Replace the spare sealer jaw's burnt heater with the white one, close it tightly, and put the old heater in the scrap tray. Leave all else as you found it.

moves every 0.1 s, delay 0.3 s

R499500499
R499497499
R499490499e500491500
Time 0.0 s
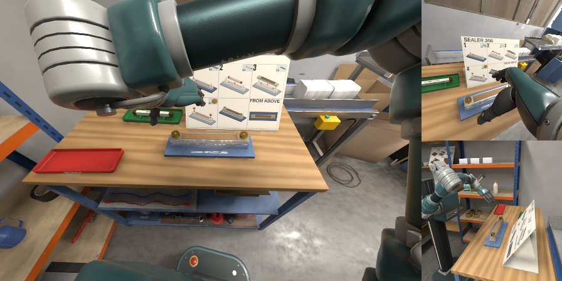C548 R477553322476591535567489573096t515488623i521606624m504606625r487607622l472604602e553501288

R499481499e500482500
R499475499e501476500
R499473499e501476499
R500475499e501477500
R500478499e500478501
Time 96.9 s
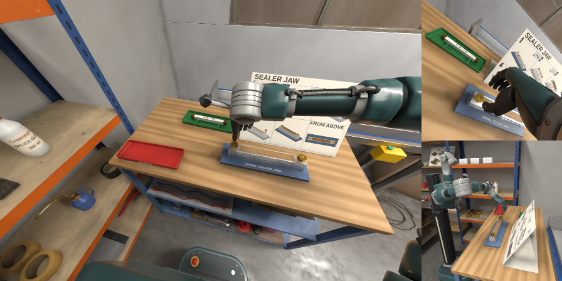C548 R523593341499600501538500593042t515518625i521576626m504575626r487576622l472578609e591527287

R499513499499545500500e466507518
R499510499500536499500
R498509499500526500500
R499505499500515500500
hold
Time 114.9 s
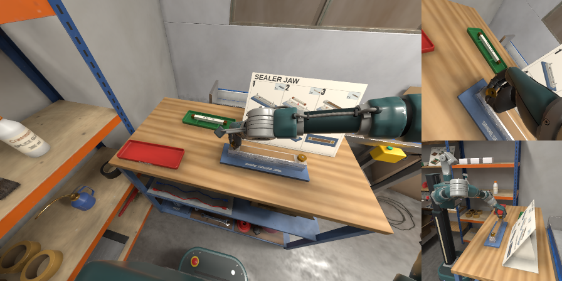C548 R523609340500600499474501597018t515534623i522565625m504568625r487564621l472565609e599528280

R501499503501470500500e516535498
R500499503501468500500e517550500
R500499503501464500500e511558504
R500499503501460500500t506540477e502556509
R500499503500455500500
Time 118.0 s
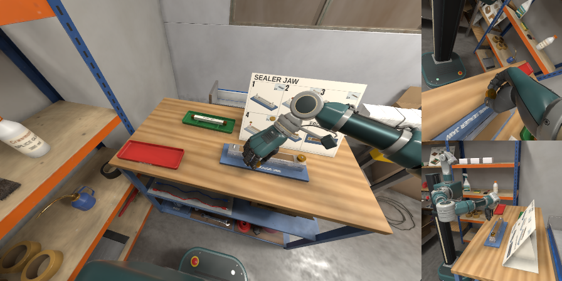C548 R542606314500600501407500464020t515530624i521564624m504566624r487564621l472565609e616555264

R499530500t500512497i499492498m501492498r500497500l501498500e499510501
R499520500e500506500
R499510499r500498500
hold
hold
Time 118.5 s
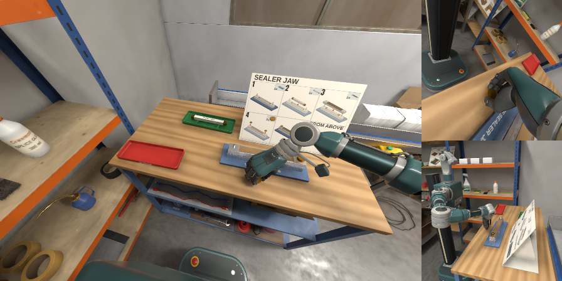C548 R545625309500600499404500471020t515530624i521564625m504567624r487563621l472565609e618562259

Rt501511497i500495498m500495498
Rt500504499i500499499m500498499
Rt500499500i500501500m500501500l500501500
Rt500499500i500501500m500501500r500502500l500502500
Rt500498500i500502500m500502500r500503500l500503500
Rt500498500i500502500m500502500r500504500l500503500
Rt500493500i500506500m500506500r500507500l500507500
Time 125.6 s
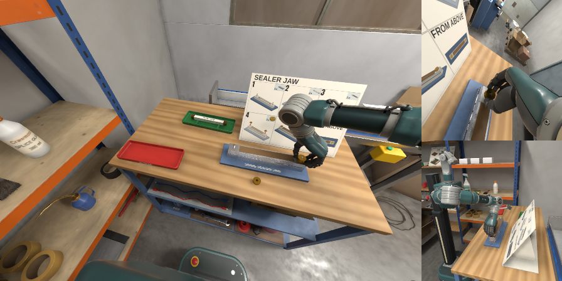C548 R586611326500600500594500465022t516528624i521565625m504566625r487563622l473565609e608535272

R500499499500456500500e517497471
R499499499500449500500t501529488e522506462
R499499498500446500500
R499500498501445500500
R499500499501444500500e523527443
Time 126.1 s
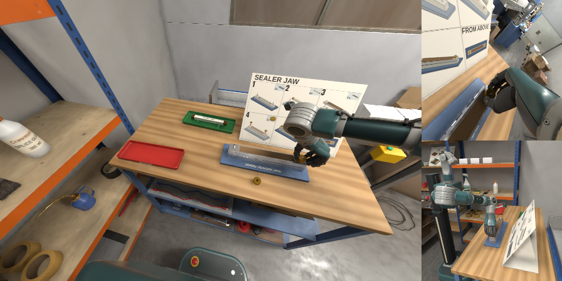C548 R586611326500600500599500510019t517530624i521564625m504565625r487561622l473562609e613534264

R499500499501445500500
R499500499501448499500t499529488
R499500499501451499500
R499500499501454500500
R500500499500458501500
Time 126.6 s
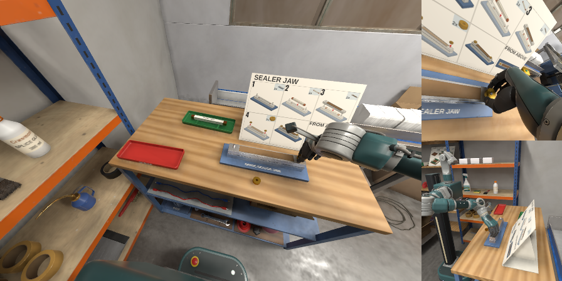C548 R586611326499600499550501587019t517530624i521565625m503565625r487561622l473562609e624543240

R500500500501460501500
R500500500501461500500
R500500500501461500500
R500500501500461500500
R501500501500458500500
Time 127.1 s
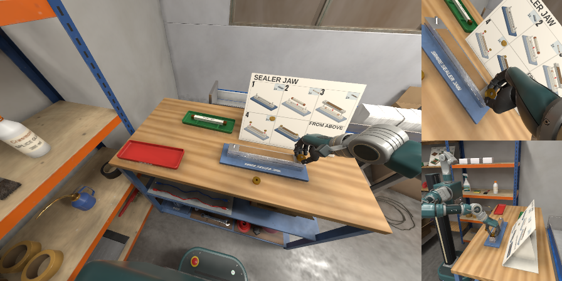C548 R586611326500600499469501595019t515530624i521564625m503565625r487561622l473562609e626548229

R500500501500455500500
R500500501500451500500
R500500501500447500500
R500500502500445500500
R500500502500444500500e484501549
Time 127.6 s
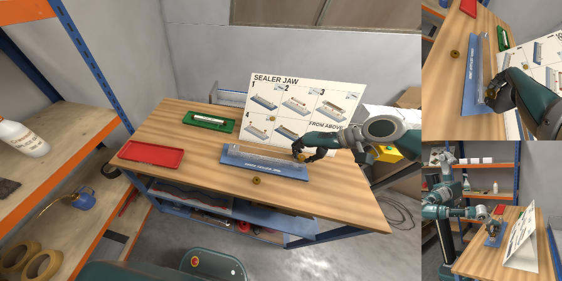C548 R586611326501600500418501558019t516530624i521564625m503565625r487561622l473562609e625548236

R499500502500444500500
R499500502500444500500e478497547
R499500502500449500500
R499500501500457499500
R498500501500471499500t499528488m501490496
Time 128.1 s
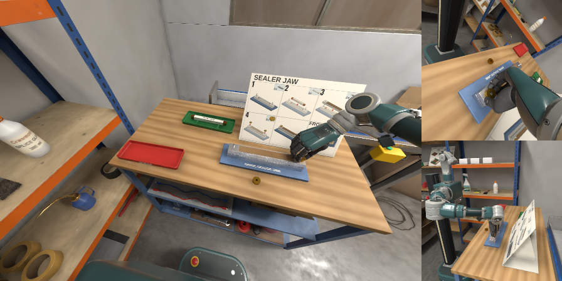C548 R586611326500600500405500469019t516530623i521565625m503565625r487561622l473562609e619549258

R498500501500486499500
hold
R498500500500499500500
hold
R497500501500500500500
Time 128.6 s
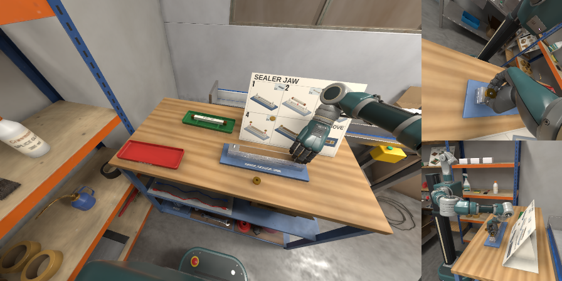C548 R587610326500600500441500419019t515530623i521565625m504566625r487561622l473562609e612548270

hold
hold
R499499499
hold
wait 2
R499499499
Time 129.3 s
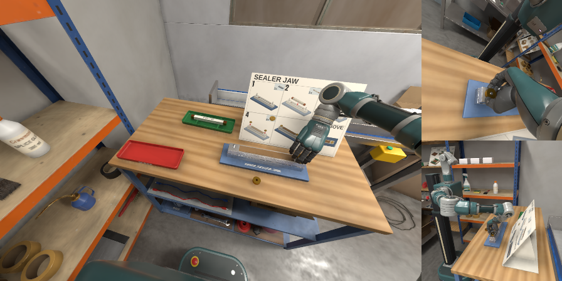C548 R587610326500600500441500419019t515531623i521565625m504566625r487561622l473562609e612548270

hold
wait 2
R498500500500501500500t502525491i500484495
R497500500500503500500t501512497i500493498m500495499
R497500500500507500500t500499500i499500500m500501500
R498500500501515499500i499501500r500501500l500501500
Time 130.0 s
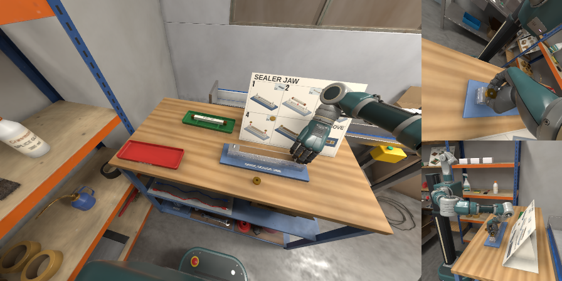C548 R587610326500600500441500419019t514531623i521564625m504566625r487561622l473562609e612548270

R498501500501532499500t500499500i499502500m500502500r500502500l500502500
R498501499500548500500t500499500i500502500m500502500r500503500l500503500e518503468
R498500498500557501500t500497500i500503500m500504500r500505500l500505500
R498499498501559501500t500491500i500507500m500507500r500512500l500512500
R498499498501560500500t501492500m500507500l500511500e518500448
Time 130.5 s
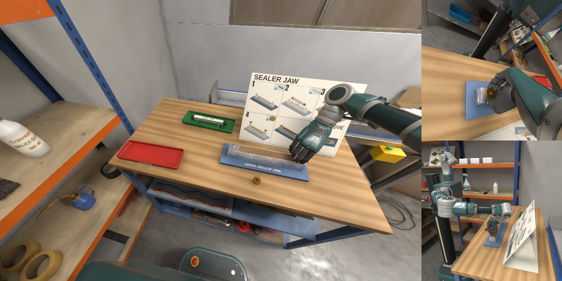C548 R586611326501600500425501434024t514528624i521567625m504568625r487561622l473563609e614549266

R498499499501559500500i500503500
R498499499501556501500t501498500i500501500m500501500
R498500499501552501500m500499500l500501500
R498500499500547500500t500500501m500498500e504499470
R497500500500543500500
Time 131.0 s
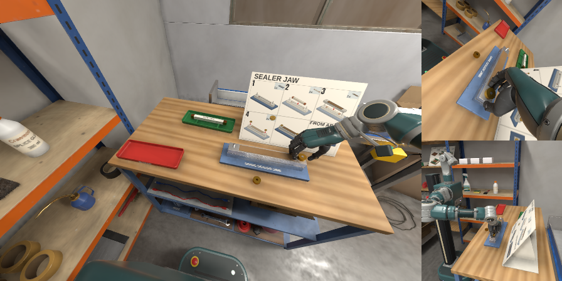C548 R586610326501600500404501529040t514520624i521574625m504575625r487574622l472575609e624548243

R498500500501541500500
R498500499501540500500
R499500499500540500500
R498499500500540500500
R498499501500542500500
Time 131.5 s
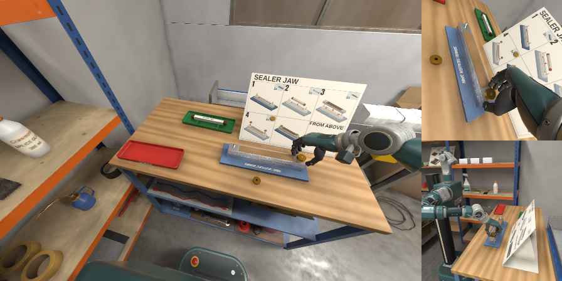C548 R586611326500600499455501589039t515519625i521573625m504574625r487574622l472576609e626550229

R499499501501546500500
R500499501500550500500e496491533
R500499500500554500500
R499499501500558500500
R500500500499560499500e482490557
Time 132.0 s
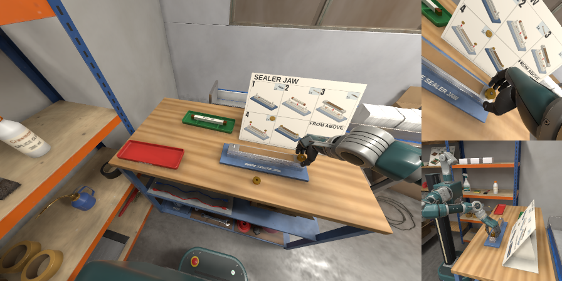C548 R586611326500600500525500597039t515519625i521574625m504574625r487574622l472576609e625549233

R500500500499560499500
R500499500499560499500e476495551
R499500499498557500500e476489543
R499499499498548500500e478484533
R499499499499536500500t501501500e482483522
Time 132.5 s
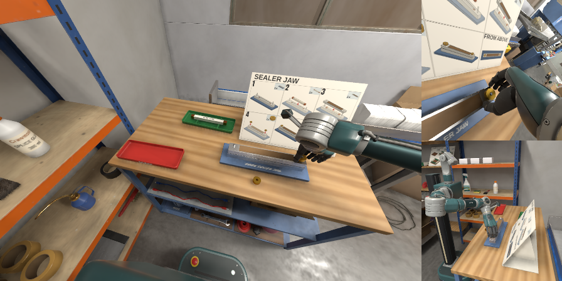C548 R586610326499600501594500533039t514519625i521574625m504574625r487574622l472576609e618544258

R499499499499520500500
R499499498499508500500
hold
R499499499500500500500
hold
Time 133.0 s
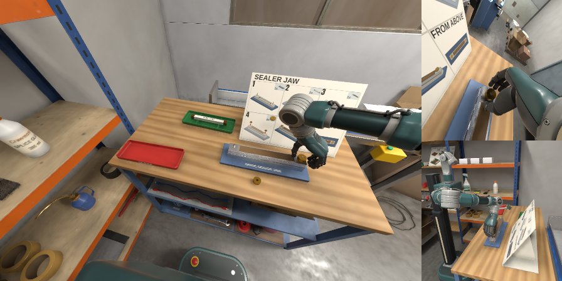C548 R586610326500600501592500462039t515520625i521574625m504574625r487574622l472576609e609538272

hold
Rt500505500i500496500m500496500r500496500l500497500
R499500499500499500500t500506500i500491500m500491500r500491500l500491500
Rt500506500i500490500m500490500r500490500l500490500
R499500499500498500500t500506500i500495500m500495500r500495500l500495500
R499499499500497500500t500506500i500496500m500497500r500497500l500497500
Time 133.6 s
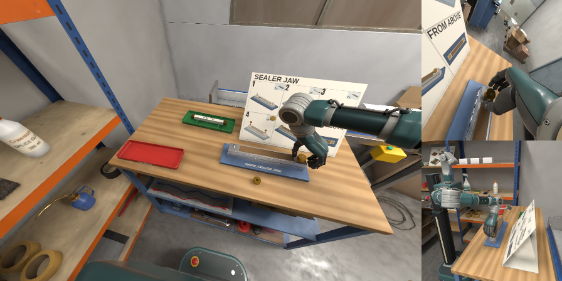C548 R586610326500600500592500461035t515522625i521572625m504572625r487572622l472575609e609539272

R499499499500495500500t500506498i500497499m500499499r500495500l500495500
R499500499500491500500t501514496i500492498m500496499
R499500500500486500500t502522492i499488496m501494498
R498499499500477500500t502524492i499487496
R499499499501467499500t502524492i499485496m501493498r500498500l500498500e511495481
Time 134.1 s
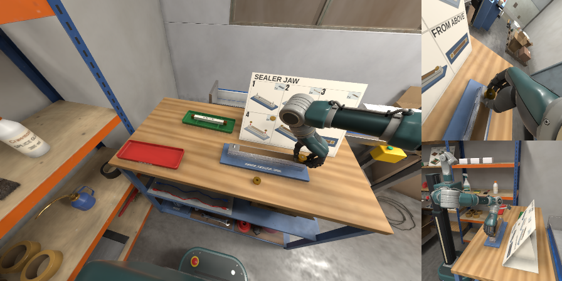C548 R586610326500600500594500466023t515526625i521565626m504565625r487562622l472564609e609538271

R499499499501457500500i500485495
R499499499500450500500
R498500499500446500500t501523492e522504454
R498499499501445500500t501522493i499487496m500494498
R498499498501445500500
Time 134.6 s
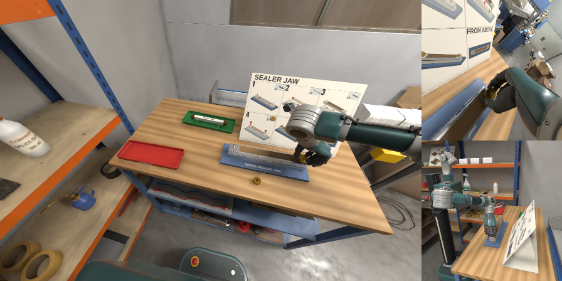C548 R586611326500600500598500519021t516528624i521565626m504564625r487559622l472561609e614537264

R498500498501445500500t501520494
R498500498500447500500t501519494i499488496
R498499498500450500500t501517495m500495498
R498500498500454500500
R499500498501458501500
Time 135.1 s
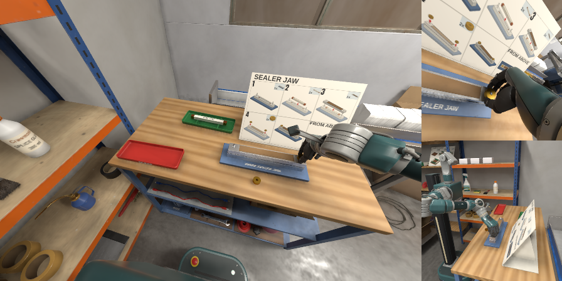C548 R586610326500600500541500591021t515528624i521565626m504564625r487558622l472560609e624543240

R499500499500460501500t501519494i499487496m501493497
R499499499500462501500t502520494i499486496
R499499499500462501500t502521493
R499499499500461501500t502522492i500485495
R499499499500458500500
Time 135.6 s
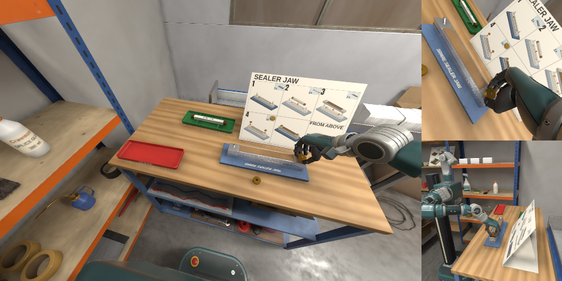C548 R586610326501600500467501594021t515529624i521565625m504564625r487558622l472560609e626548228

R499499499500454499500t501522493m500492497
R500499499501450500500
R500499499500447500500e491500542
R500499499500445500500
R500499500500445499500t502520493e483496551
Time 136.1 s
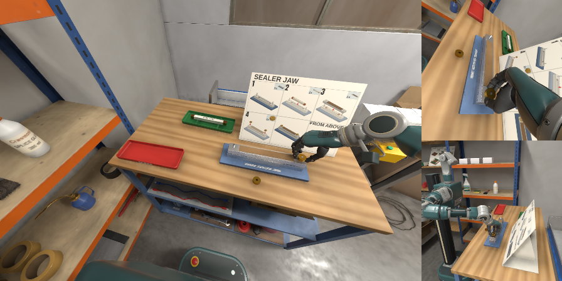C548 R586610326500600500413500549021t515529624i522565625m504564625r487558622l472560609e625548236

R500499500500445499500
R500499500500445499500t502519494i499486496m501493497
R500499500500450499500e480499537
R500499500500458499500t502521493
R500498499500473499500
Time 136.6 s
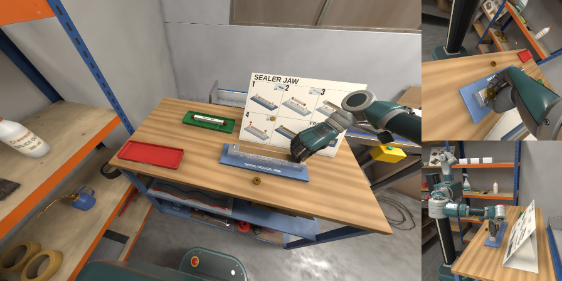C548 R586611326499600500409499458021t515529624i522565625m504564625r487558622l472560609e618548258

R500499499500488499500
hold
Rt502520494
hold
Rt501513496i499491497m500495498
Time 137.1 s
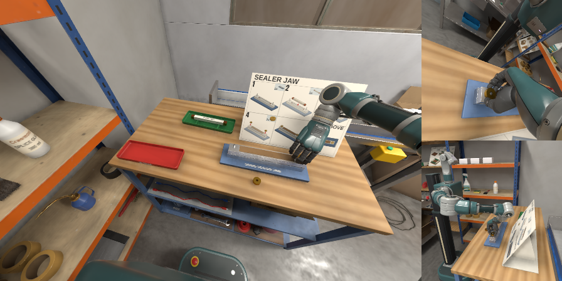C548 R586611326499600500441499419021t515529624i522565626m504564625r487558622l472560609e612548270

R500499499500501499500t500503500i500498500m500499500
R500499499500504499500t500499500i500501500m500501500r500501500l500501500
R499499499501509500500t500499500i500501500m500501500r500502500l500502500
R499499499501518500500t500498500i500502500m500502500r500503500l500503500e506499491
R499499499500535500500t500498500i500502500m500502500r500503500l500503500
R499499499500550500500t501494500i500506500m500507500r500509500l500509500e518500466
R499500498500558500500t501494500i500506500m500507500r500512500l499513500
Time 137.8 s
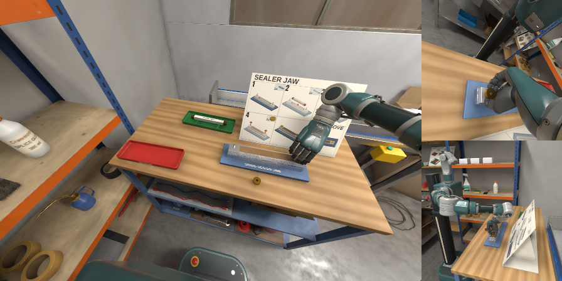C548 R586611326500600500435500424025t514526624i522567626m504566626r487560622l472562609e612548269

R498499498501560500500i499505500r500511500l500511500
R497499498501560501500t500498500m500502500e518502448
R497499499501558501500
R497499499501555501500r500501500
R497499500501552501500
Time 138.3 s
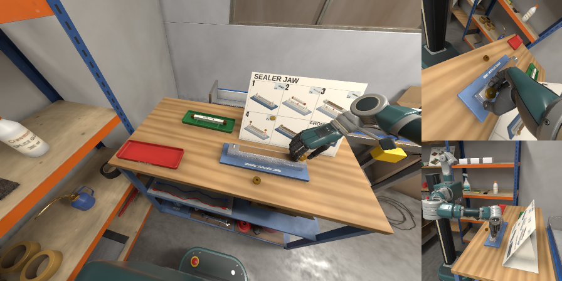C548 R586610326501600500400501503038t515520624i521574626m504574626r487573622l472575610e621547252

R497500500501547500500
R497500500501542500500e502497478
R498499500501539500500
R498499499500538500500
R498500499500539500500e501506497
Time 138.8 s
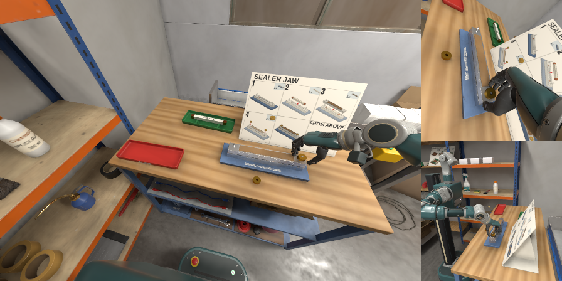C548 R586610326500600499440501580039t515520624i521574626m504574626r487574622l472576609e625548232

R498499500500540500500
R499499500501543500500
R499498501501546500500
R499499501500550500500
R499499501500555500500
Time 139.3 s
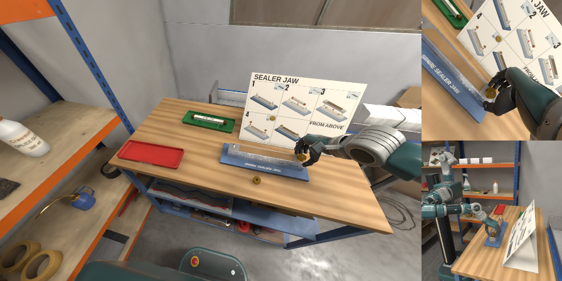C548 R586610326500600499503501600039t515520624i521574626m504574626r487574622l472576609e626549229

R499500501500558500500e485489556
R500500500499560500500
R500499500499560500500
R500499499498560500500e476496550
R499499499498556500500e475489543
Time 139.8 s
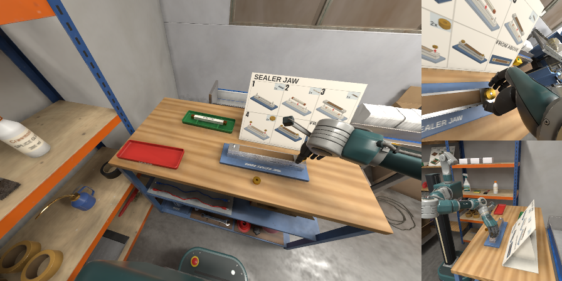C548 R586610326499600501581500558039t515520624i521574626m504574626r487574622l472576609e622545247

R499499499498547499500e477483533
R499499499499535499500e482483522
R499499499499519500500
hold
hold
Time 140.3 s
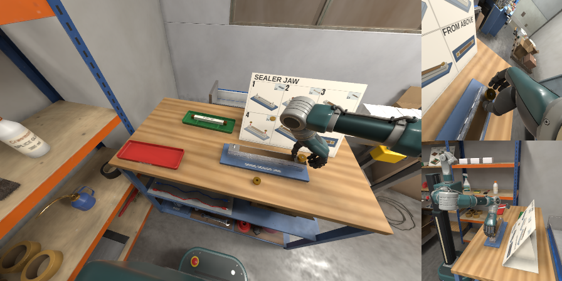C548 R586610326500600500595500470039t515520624i521574626m504574626r487574622l472576609e611541269

R499499499500499500500t500502500i500496500m500498500r500498500l500499500
Rt500508500i500493500m500492500r500493500l500493500
R499499499500499500500t500511500m500489500r500489500l500490500
R499500499500498500500t500505500i500493500m500494500r500495500l500496500
R499500499500497500500t500500499i500497500r500495500l500495500
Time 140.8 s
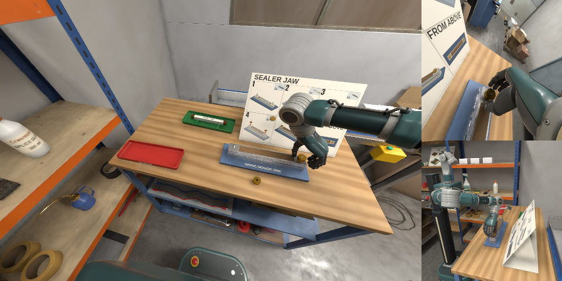C548 R586610326500600500592500461037t515521625i521572626m504573626r487573622l472575609e609538272

R499500499500495500500t501508497i500494498m500498498r500495500l500495500
R499499499500491500500t501518495i500491497m500496498r500495500
R498499499501486500500t501514497i500494498m500497499
R498499499501477499500t500515496i499494498m500497499e507495488
R499499499500467499500t500516496i499492498m501496499
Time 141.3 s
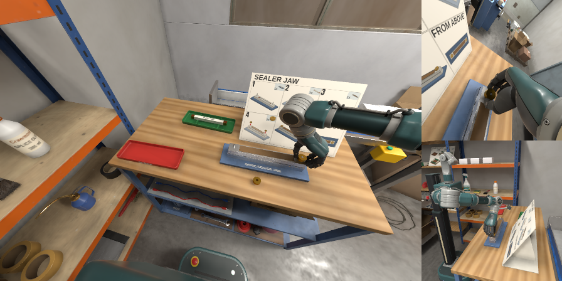C548 R586610326500600500594500466023t516527624i521565625m504565625r487562622l472565610e609538271

R499499499500457500500m501495498
R499499498500450500500t499517495i500490497e521501461
R499499498500446500500t500520493i500489496m500494497
R499499498500444499500t499521493m500494498
R499499498501444500500t499522492i499487496m500492497r500498500l501498500
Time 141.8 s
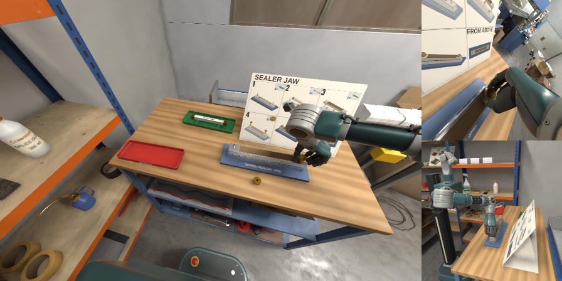C548 R586610326499600500598501519021t517529624i521565625m504565625r487561622l472563610e614537264

R499499498501445500500
R499499498501448500500
R500499499501450500500
R500499499501454500500
R500499499501457500500
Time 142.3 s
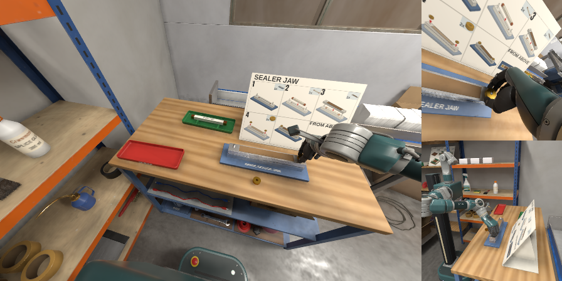C548 R586610326500600499542501591020t517530624i521565625m504565625r487559622l473561610e624543240

R500499499501460500500
R500499499501461500500
R500499500500462500500
R500499500500461500500t498520493i499486496m501491497
R500499500500458501500
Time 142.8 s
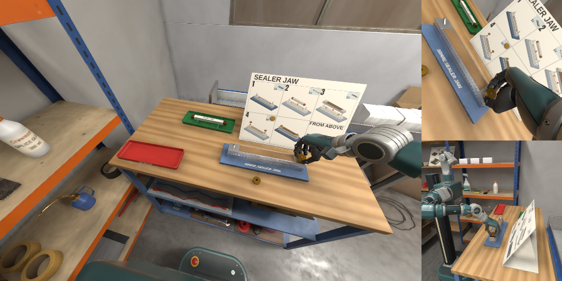C548 R586610326501600500468500595020t517530624i521565625m504566625r487559622l473561610e626548228

R500499500500454501500
R500499500500450500500
R500499500500447500500e490496545
R500499501500445500500
R500498501500445500500
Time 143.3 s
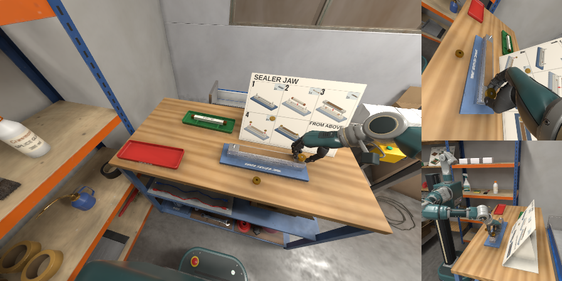C548 R586610326500600500413500549020t516530624i521565625m504566625r487559622l473561610e625548236

R500499501499445500500
R499499501499445499500e478498547
R499499501500450499500
R499498500500457499500
R499498500499472500500
